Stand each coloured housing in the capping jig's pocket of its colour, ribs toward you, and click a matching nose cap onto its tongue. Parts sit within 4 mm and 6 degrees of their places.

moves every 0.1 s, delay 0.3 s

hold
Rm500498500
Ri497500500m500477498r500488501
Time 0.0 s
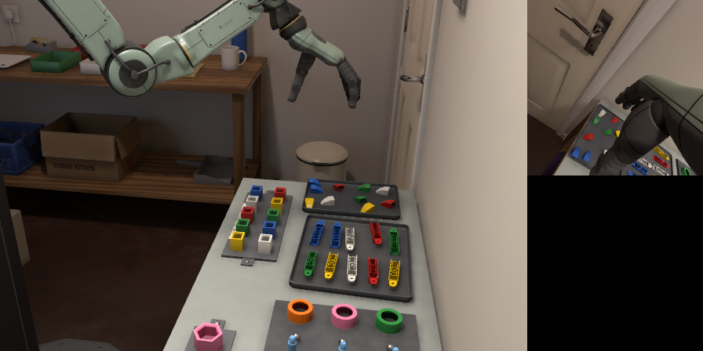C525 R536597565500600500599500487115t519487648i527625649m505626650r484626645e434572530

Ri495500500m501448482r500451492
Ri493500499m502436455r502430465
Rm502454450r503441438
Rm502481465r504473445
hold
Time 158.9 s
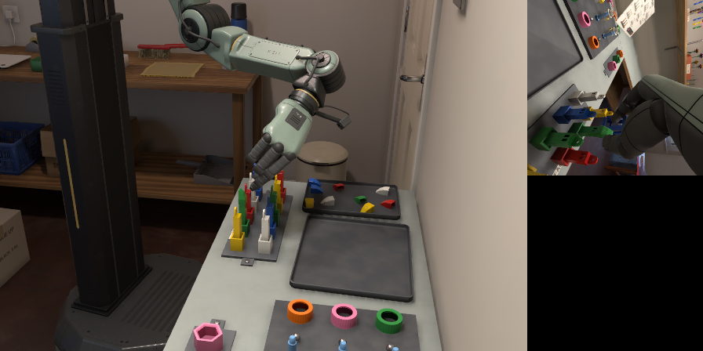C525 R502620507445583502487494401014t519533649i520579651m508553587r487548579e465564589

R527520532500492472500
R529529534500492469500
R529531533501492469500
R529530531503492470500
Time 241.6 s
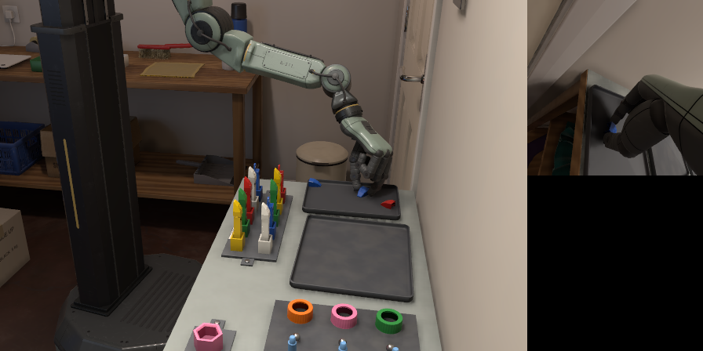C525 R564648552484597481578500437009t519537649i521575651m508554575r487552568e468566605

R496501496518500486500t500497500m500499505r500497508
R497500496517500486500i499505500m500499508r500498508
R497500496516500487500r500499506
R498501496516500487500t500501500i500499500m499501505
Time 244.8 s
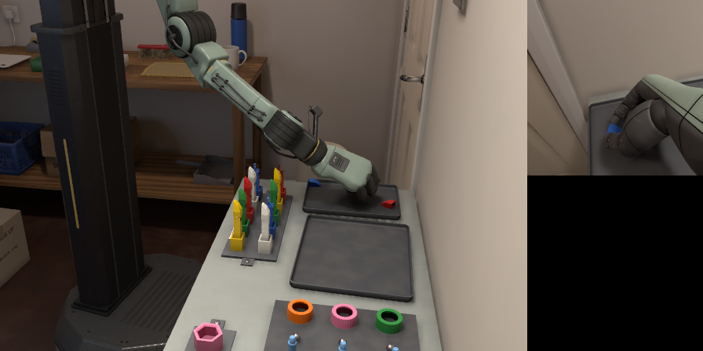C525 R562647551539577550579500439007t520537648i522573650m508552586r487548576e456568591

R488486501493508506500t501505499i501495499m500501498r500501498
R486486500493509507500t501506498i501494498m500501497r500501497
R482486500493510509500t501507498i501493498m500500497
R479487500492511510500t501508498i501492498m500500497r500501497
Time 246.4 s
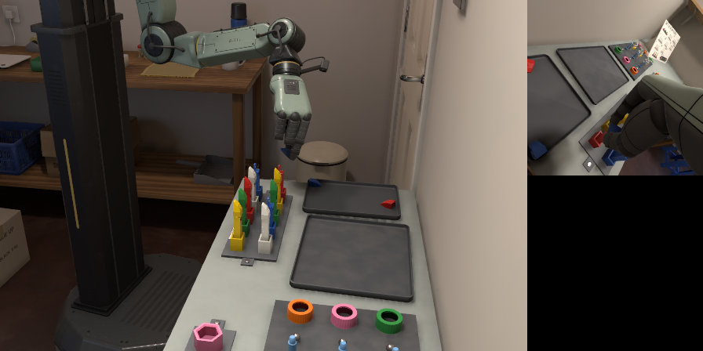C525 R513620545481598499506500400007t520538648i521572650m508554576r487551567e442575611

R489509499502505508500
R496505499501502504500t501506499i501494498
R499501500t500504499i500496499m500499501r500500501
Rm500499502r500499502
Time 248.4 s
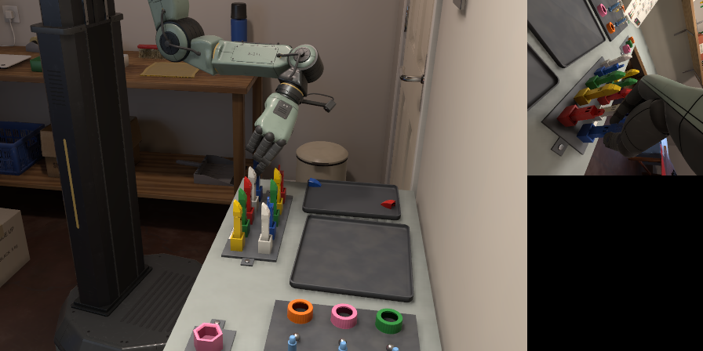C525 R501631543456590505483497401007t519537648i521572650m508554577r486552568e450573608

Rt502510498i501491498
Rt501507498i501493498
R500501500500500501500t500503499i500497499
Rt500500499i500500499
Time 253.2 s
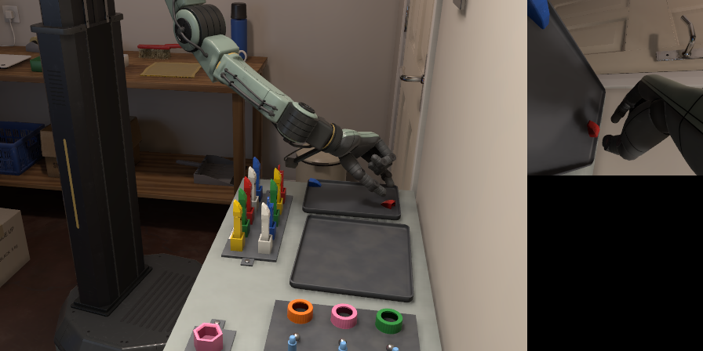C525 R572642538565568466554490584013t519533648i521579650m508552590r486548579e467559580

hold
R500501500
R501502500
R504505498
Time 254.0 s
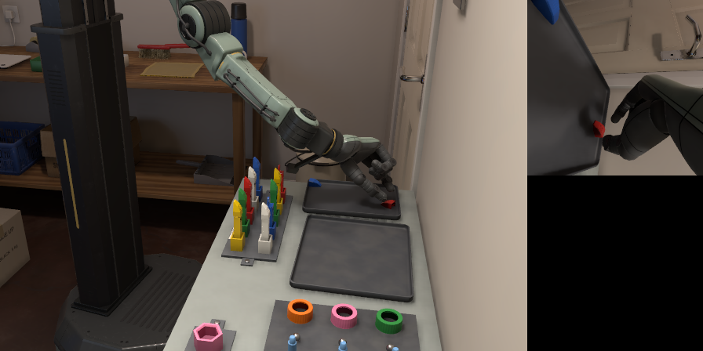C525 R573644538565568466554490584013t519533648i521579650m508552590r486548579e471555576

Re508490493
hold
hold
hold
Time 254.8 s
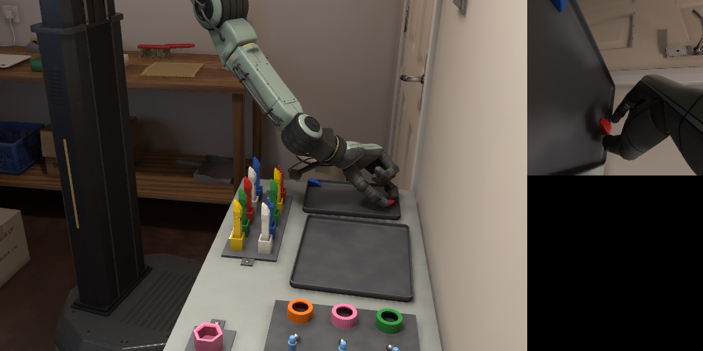C525 R574647537564569465555491583013t519533648i521579650m508552590r486548579e478546570

hold
hold
hold
hold
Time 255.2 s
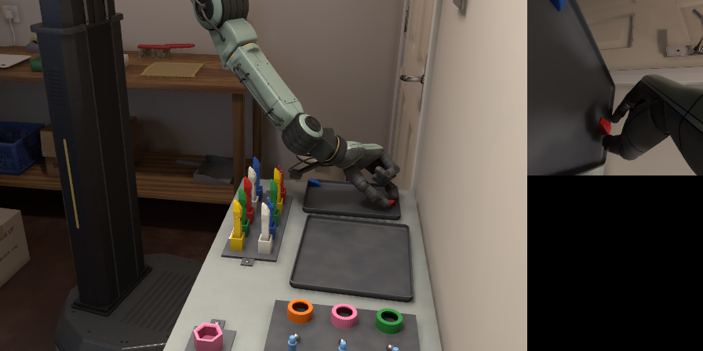C525 R574647537564569465555491583013t519533648i521579650m508552590r486548579e479547570

R501500501500500501500e492512509
R501500501500502503500
R500499501500504505500
R500498501499506506500
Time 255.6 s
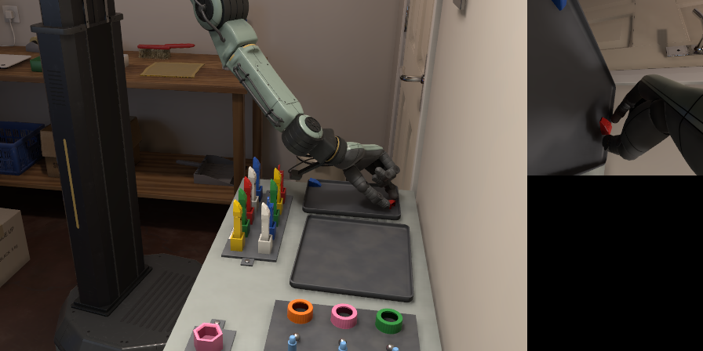C525 R574647537563569465555491583013t519533648i521579650m508552590r486548579e477549571

R501499501499506506500
R501500502499504505500
R499500498499503503500
R496500495
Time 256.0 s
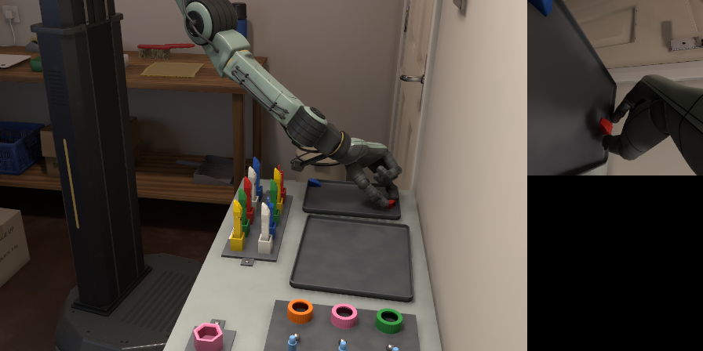C525 R574647537554574461562497579013t519533648i521579650m508552590r486548579e471557580

R494499493
R493500492
R496500494
hold
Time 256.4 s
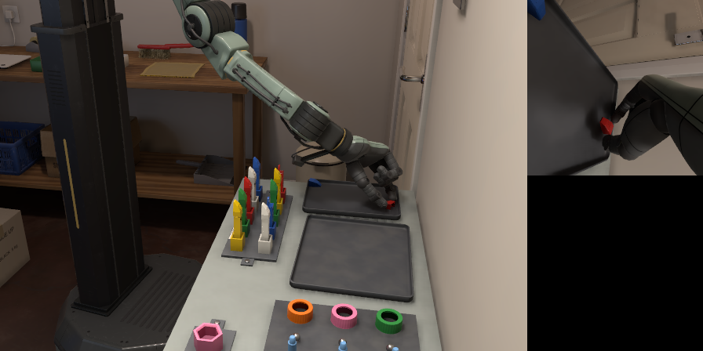C525 R573647535551575459564499577013t519533648i521579650m508552590r486548579e470559581

R500500500
hold
hold
hold
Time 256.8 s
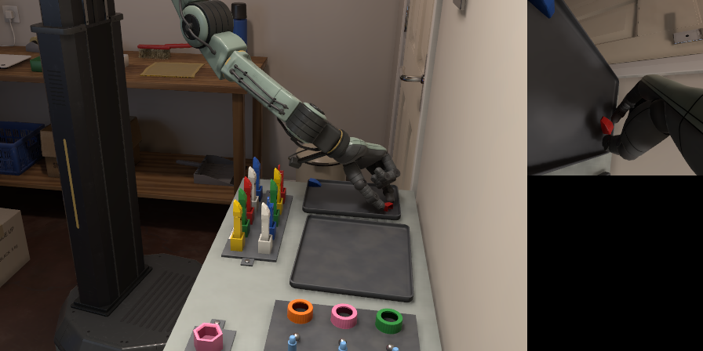C525 R571647534551575459564499577013t519533648i521579650m508552590r486548579e469558580

R501501501500502500500
R501501501500504500500
R502502502500506500500
R502502503500508500500
R502502502500507500500
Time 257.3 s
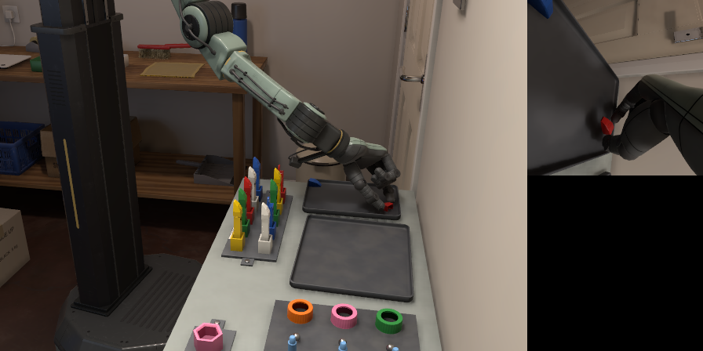C525 R572647534550575457566499575013t519533648i521579650m508552590r486548579e469559581

R501501501499505500500
R499501499
R497501497500501500500
R496499496
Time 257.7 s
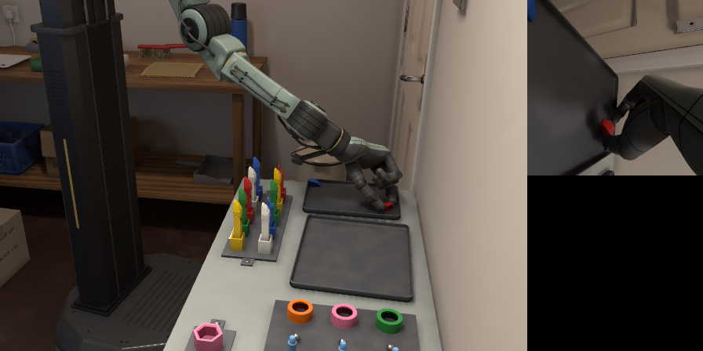C525 R572648534545575452573500568013t519533648i521579650m508552590r486548579e467562585

R496500497
R498500498
hold
hold
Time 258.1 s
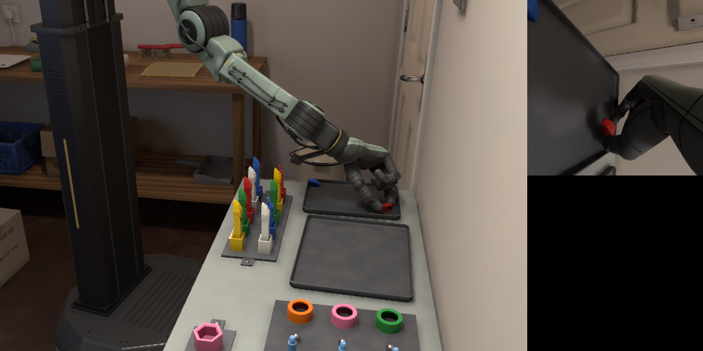C525 R571648533544576452574500567013t519533648i521579650m508552590r486548579e466562585

R502500500500502500500
R503499499500504500500
R503500499500505500500
R503501500500504500500t500501500
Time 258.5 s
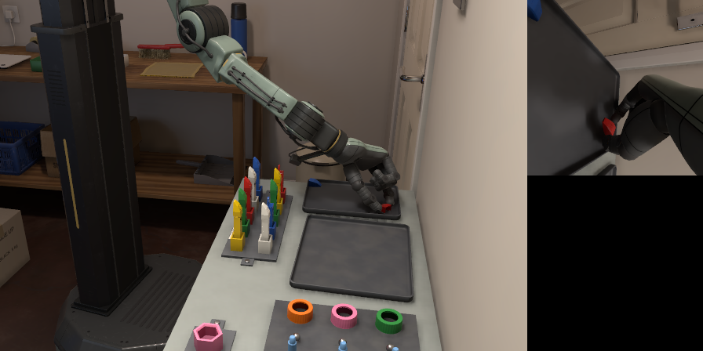C525 R571648533544576451575500567013t519533648i521579650m508552590r486548579e466562585

Rt500504500i500496500
R500501500
Rt500504500i500496500
Rt500503500i500496500
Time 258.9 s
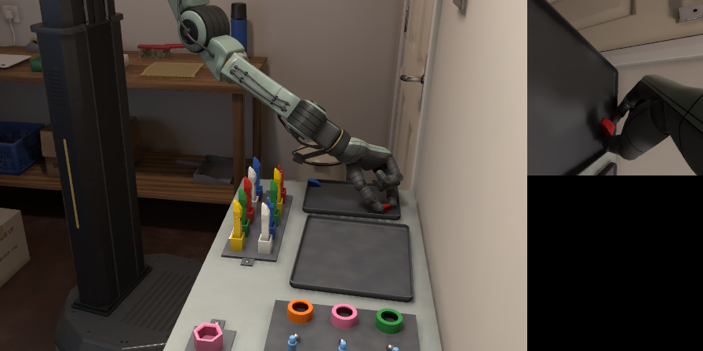C525 R572648532541576449578500562012t519534648i521578650m508552590r486548579e467562586

Rt500501500i500498500
Rt500502499i500497499m500500499
R500499500t501506498i501494498m500500497r500501497
R499491501t501509497i501491497m500500496r500500496
R496484503t501509498m500500496
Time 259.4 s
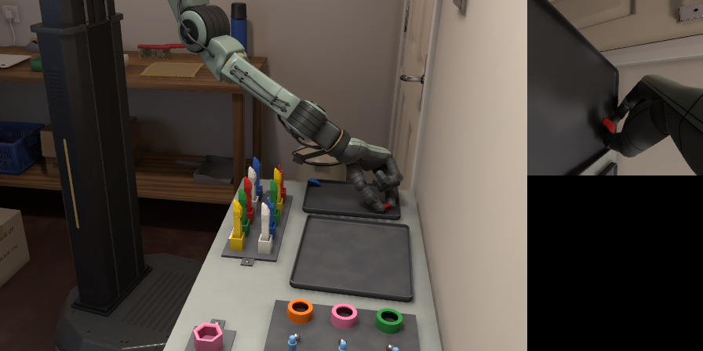C525 R572649532541576449578500562007t519537649i521574650m508552590r486548579e467562586

R485485510m500500496r500500497
R474490518501499499500i501492498m500500496r500500497
R466496523501498499500m500500496r500501497
R461502526501497499500t501509498m500500496r500501497
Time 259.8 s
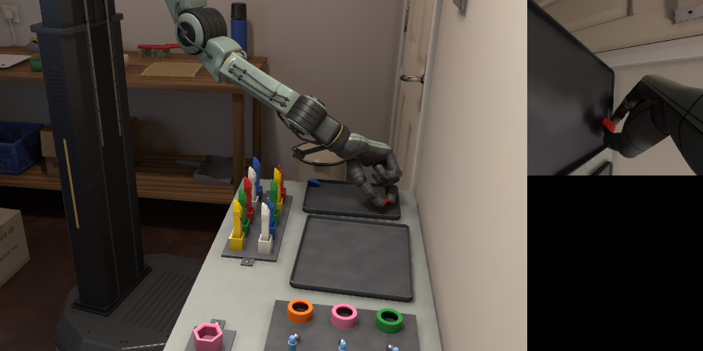C525 R570644533541576449578500563006t520538648i521573650m508552585r486548575e461566591

R463508525
R475512518500498499500m500500496r500501497
R487513509
R495511503
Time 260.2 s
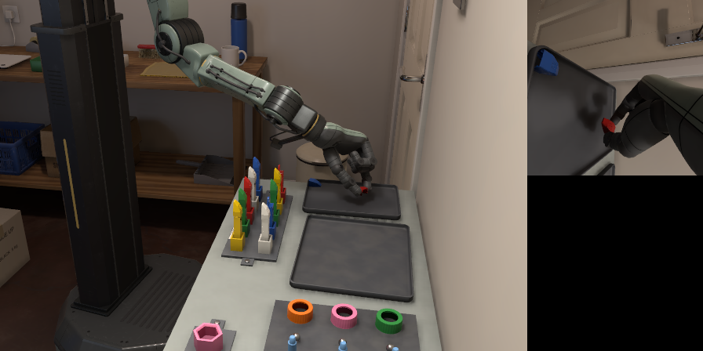C525 R555643544544576452576498565006t520538648i521573650m508553580r486549572e444574603

R499509501m500501498r500501498
hold
hold
hold
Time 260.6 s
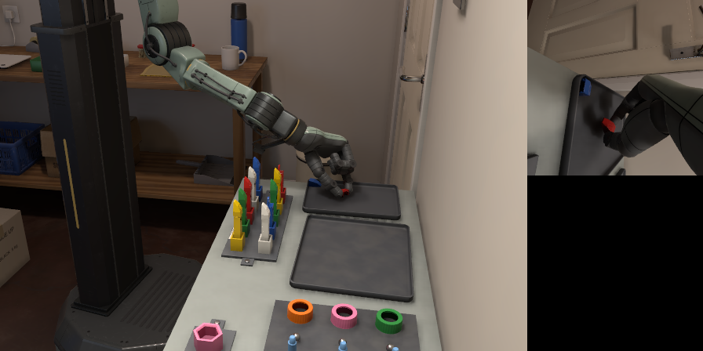C525 R550648547545575452575497566006t520538648i521573650m508553577r486550569e442575605

hold
R500500500501500501500t501505499i501495499
R500500499502500502500t500501500i500499500
Rt500499500i500501500
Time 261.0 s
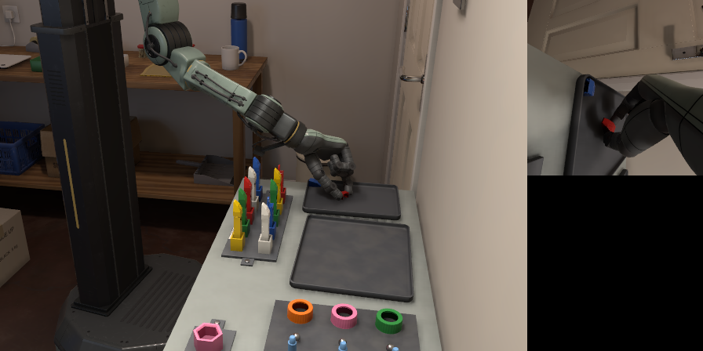C525 R550648548545575452575497566006t520538648i521573650m508554576r486551568e442575605

R500500500
Rt500499500i500501500
Rt500499500
Rt500497500i499502500
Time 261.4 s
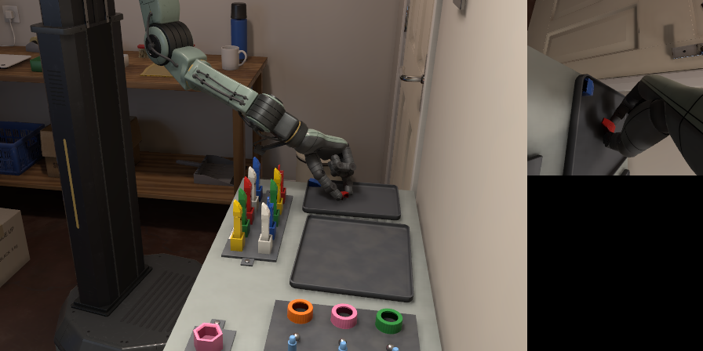C525 R550649547543577453575497566008t520537649i521575650m508554576r486551568e443574604

R500499500t500498500
R498492502499500499500m500500502r500499503
R496485505499502499500i500502500m500496505r500499506
R497485506502508501500m500499508r500499506
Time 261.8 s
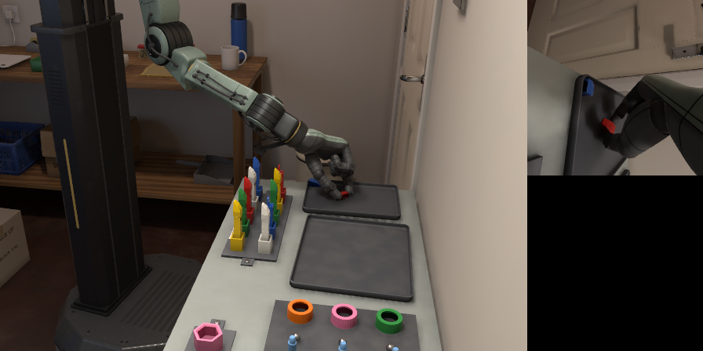C525 R550648547543577453575498566011t519535649i521576650m508554576r486551568e442574604

R499487504504514503500t500499500m500500505r500499507
R500488503505517504500m500500504r500499506
R501491502506518503500m500502505r500499505
R502495501506518502500
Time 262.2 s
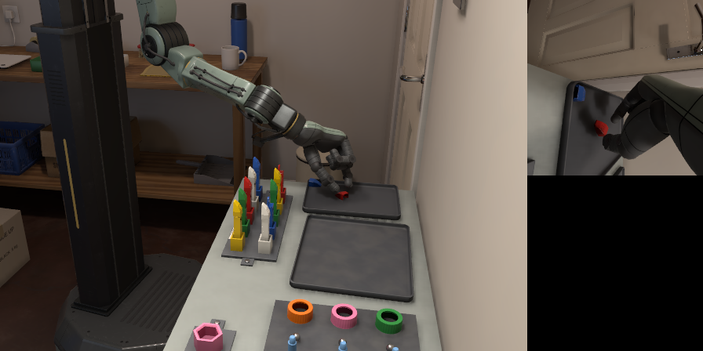C525 R548643549539578451581497559012t519534648i521579650m508551582r486550574e438576609

R502496501507518502500m500501504
R502496500507519502500
R502497500507520502500
R502497500508520501500m500500501
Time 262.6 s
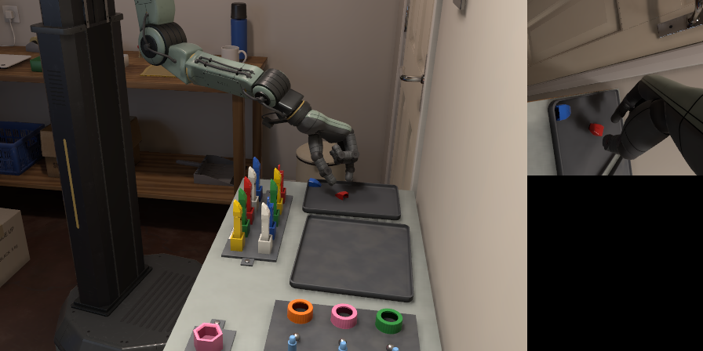C525 R548640550521584450594497535014t519534648i521579650m508553587r486549579e438576611

R502497499508521501500
R502497499509522500500
R501498499509523499500
R500499498509525498500
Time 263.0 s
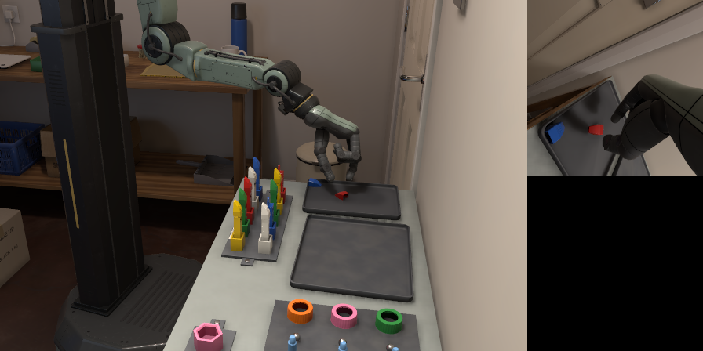C525 R548639550504590457600497504013t519534648i521579650m508553589r486549580e441575610

R501498498510526497500
R501498498510527496500
R500499498510529495500
R499499498510530493500
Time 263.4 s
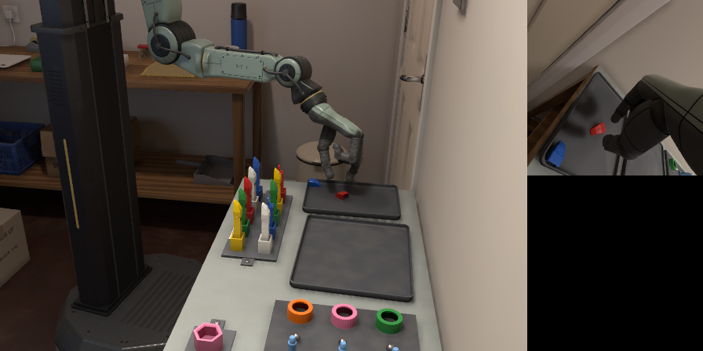C525 R548638550493595471595497468013t519534648i521579650m508553589r486549580e445575609

R499498498509531492500
R498499499508531491500
R498499499506531490500
R497499500505531489500
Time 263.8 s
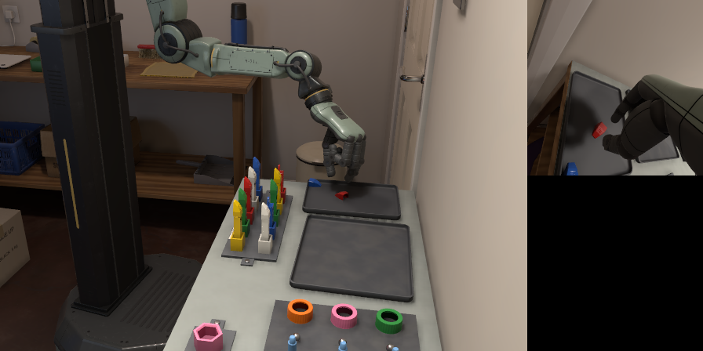C525 R548638550493599490571498429013t519534648i521579650m508553589r486549580e449574608

R497499500504530489500
R497500500503530489500
R498500501502530489500
R498500502500529489500
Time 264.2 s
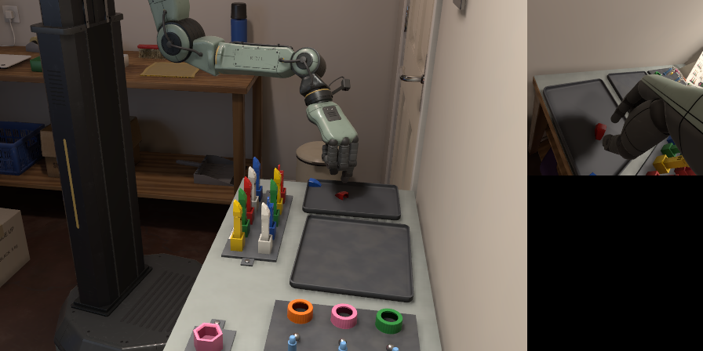C525 R547637550507600500529498404013t519534648i521579650m508553589r486549580e450573609

R498501503498529489500
R498502503497529489500
R498503504496528489500
R498503504496528490500
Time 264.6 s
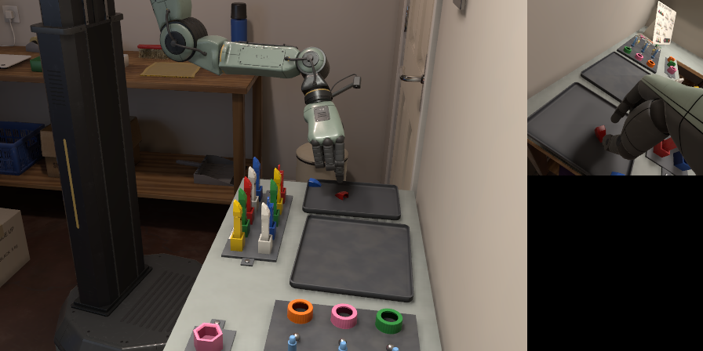C525 R547637550524597495484499401013t519534648i521579650m508553589r486549580e453573610

R499505504495528491500
R500507504494525492500
R500509503495518495500
R499508502497511497500
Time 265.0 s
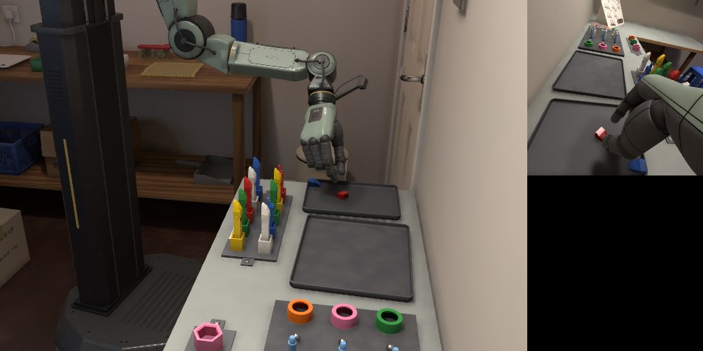C525 R546638551534591476443499418013t519534648i521579650m508553589r486549580e460570611

R499504501499505499500
hold
R500500500501500500500
hold
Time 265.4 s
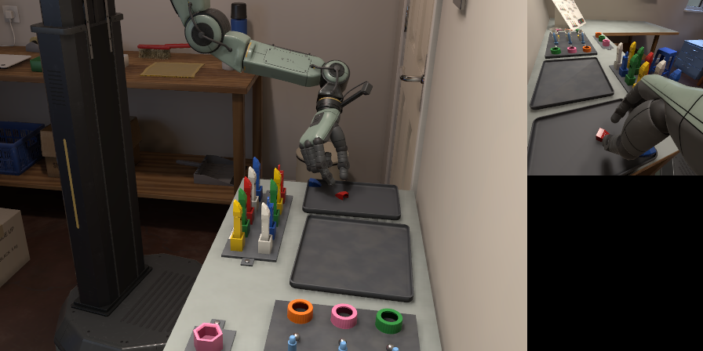C525 R546641552533586462425499434013t519534648i521579650m508553589r486549580e468568611

R501501499
R504504496
R507507493
R508510492
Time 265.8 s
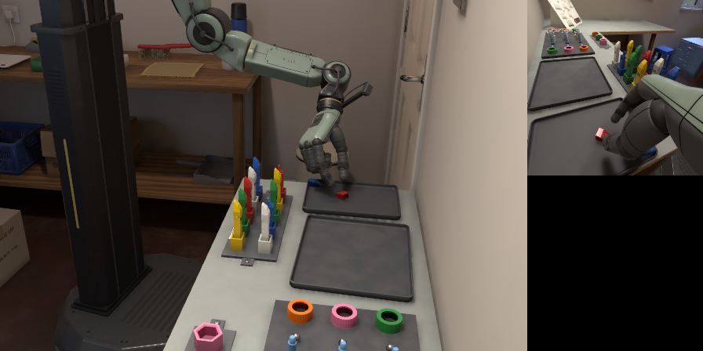C525 R546641551533587462424500434013t519534648i521579650m508553589r486549580e468567611

R507511492
R504510495
R501509498t500502500i500497500
R500505500t500504500i500494500
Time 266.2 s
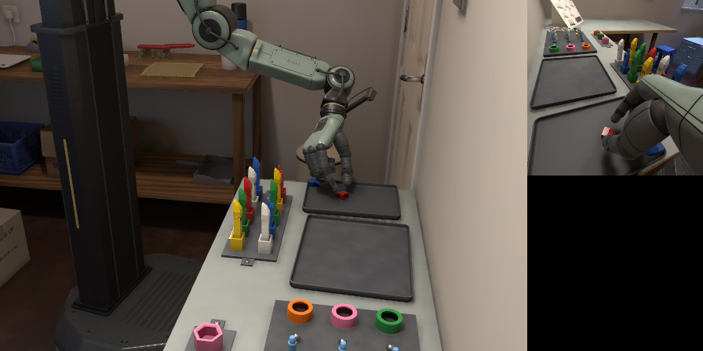C525 R549645549533587462425500434013t519534648i521579650m508553589r486549580e474564609

R500502500t500504500
Rt500504500i501494500
Rt500500499i500498499
Rt500504499i501494498m500500499r500500499
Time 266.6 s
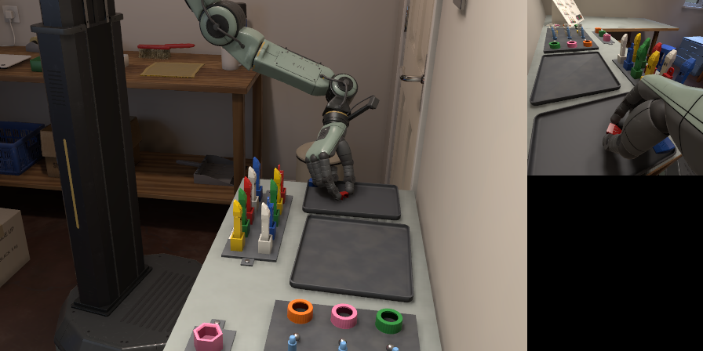C525 R550648548533587462425500434009t519536648i521575650m508553589r486549580e477562608

Rt500508498i501491497m500500496r500500496
R500498500t500504499i500496499
R499492500501499501500m500500496r500500496
R497485499503497503500t501504499m500500496r500500497
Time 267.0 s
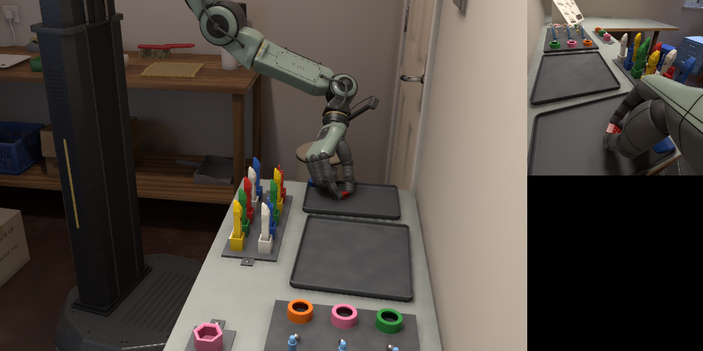C525 R550648548533587462425500434007t520536648i521573650m508553589r486549579e477562608

R492484497508494507500m500500496r500501497
R487485495512490512500t501505499i501496499
R483483493514488515500t501506499i501495499m500500497r500501498
R480481493514487517500t501507498i501494498m500500497r500501497
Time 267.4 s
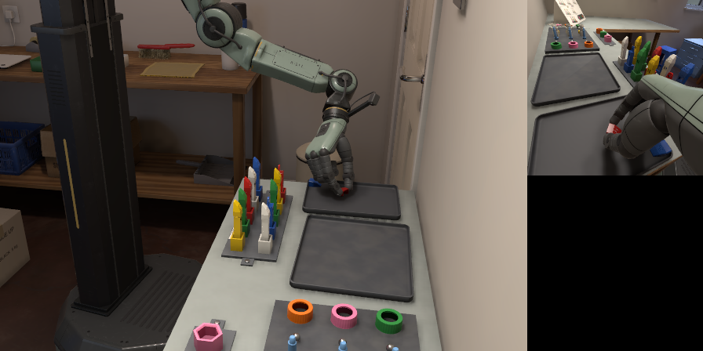C525 R548644548531589467427500432007t519536648i521573650m508553583r486549574e471565608

R479479493514486518500t501508498i501492498m500500497r500501497
R476476494513486520500t501509498i501491497m500501497r500501497
R474474494513485522500r500501498
R473473494512484525500m500501498
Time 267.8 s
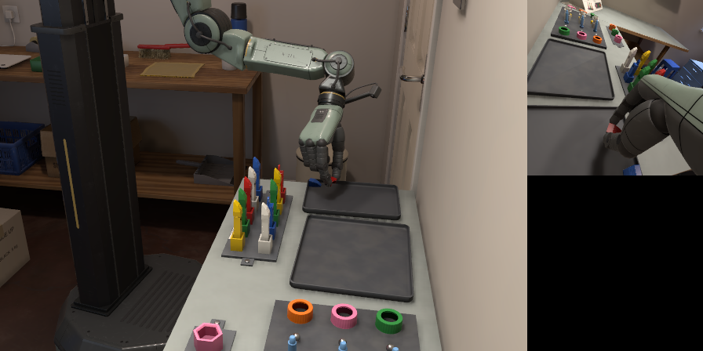C525 R539636546512599491441500419007t520537648i521573650m509553579r486550571e466567605

R472473494511483527500r500501499
R473480494510484526500
R475491496508485525500
R481502498505488520500
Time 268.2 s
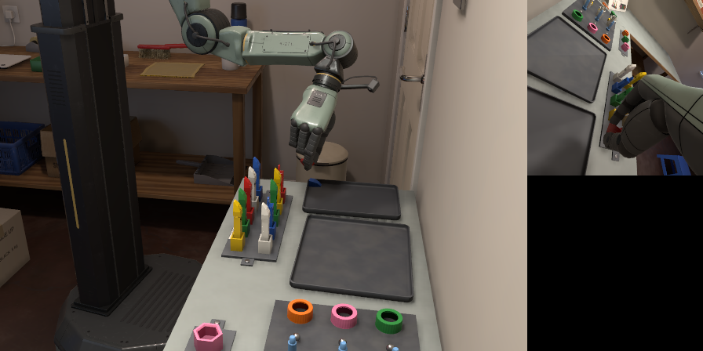C525 R526625544477597509462499407007t520537648i521572650m509554576r486551568e468566601

R488509499502492512500
R494508499501496506500t501506499i501495499
R498504500500499503500t501504499i500497499m500499501r500499501
Rm500499503r500499502
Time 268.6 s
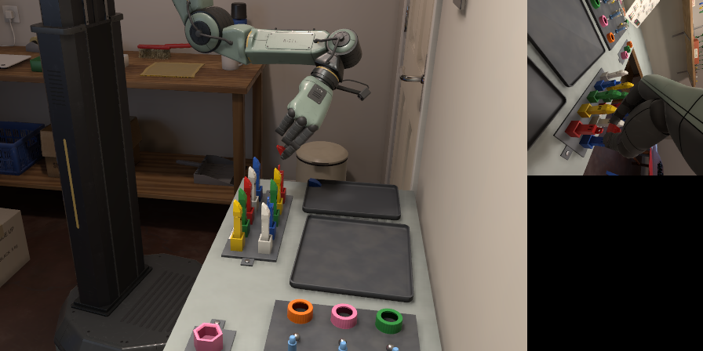C525 R515621542445583510482500402007t520537648i521572650m509554576r486552568e469565600

Rr500499503
Rt501503499m500500503
R500500500500501500500t501507498i501492498m500500501
R500500499499503500500t501508498m500500499r500500499
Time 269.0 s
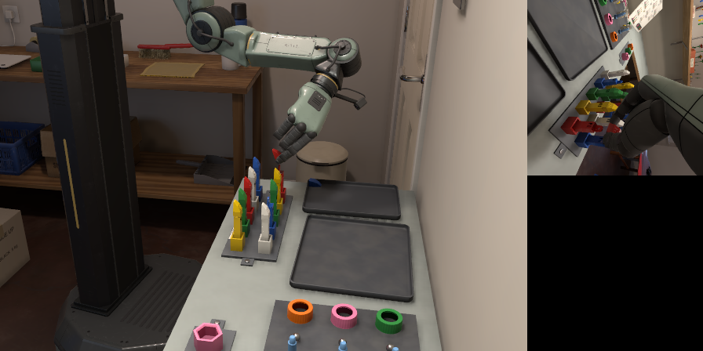C525 R514623542441581509484499401007t520537648i521573650m509553578r486551569e470565600

R500503499499504500500i501492498m500500497r500500498
R500508499i501492498r500501497
R501510499500501500500
R502510500m500501499
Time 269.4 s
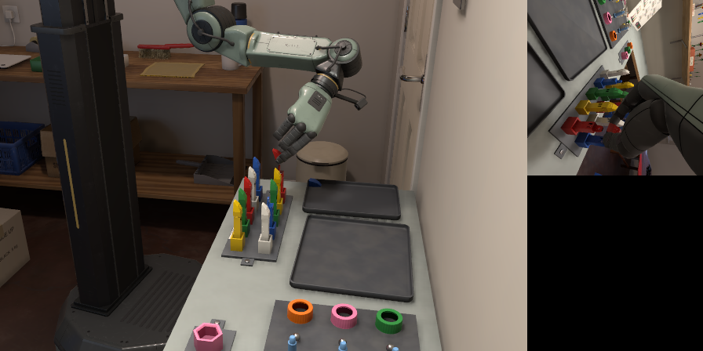C525 R514623542442581510481498402007t520537648i521573650m509553579r486551570e471564600

R503510500
R502510500
R501509500
R501508500
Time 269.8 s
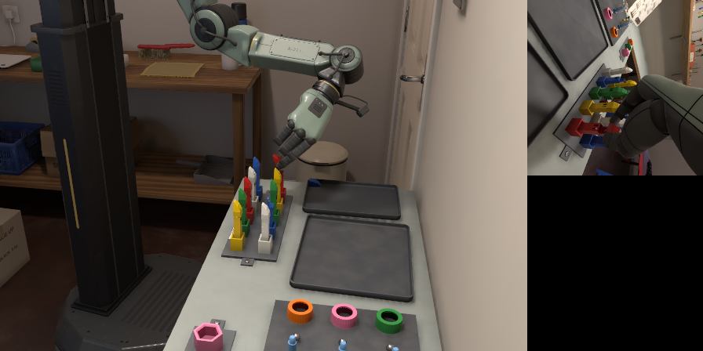C525 R514628541442581511479498402007t520537648i521573650m509554576r486552568e473563599

R501504500
hold
R500499500
hold
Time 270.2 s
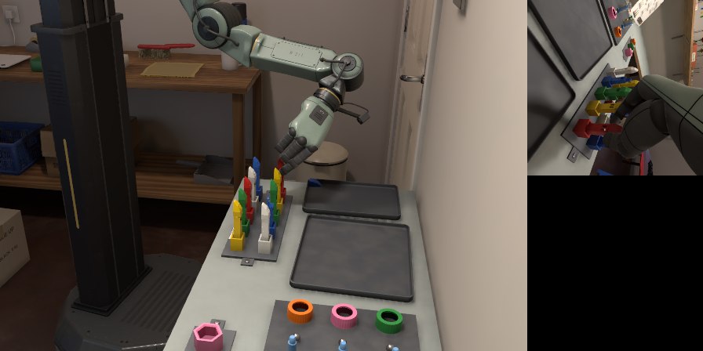C525 R515631541442581511479498402007t520537648i521572650m509554576r486552568e474562598

hold
hold
hold
hold
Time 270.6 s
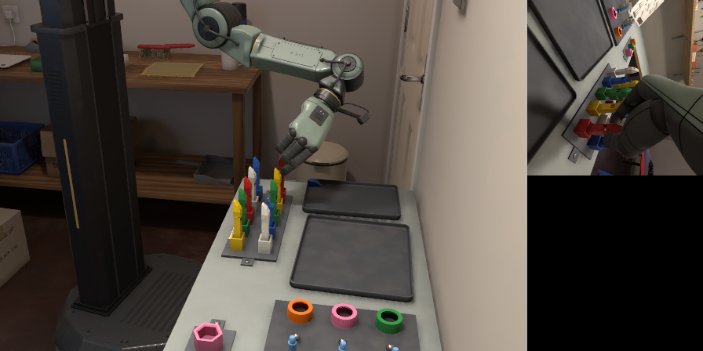C525 R515631541442581511479498402007t520537648i521572650m509554576r486552568e474562598

hold
hold
hold
hold
hold
